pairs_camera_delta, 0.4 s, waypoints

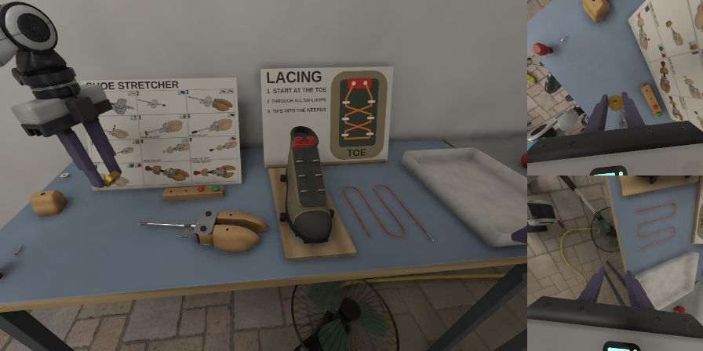R 375 113 328, 13 58 80, 29 -80 53, 48. L -327 -1 489, 9 82 57, 30 -56 77, 33. Base. Head 4 36. Camera 427, 0 -81 -58

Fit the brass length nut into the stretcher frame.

R: position x=+0 y=+0 z=+0 | L: position x=+42 y=+69 z=+21 rotation rx=-2.7 ry=-4.7 rz=-17.7 grip=-10 | base forward=+0 left=+0 turn_left=+0.0
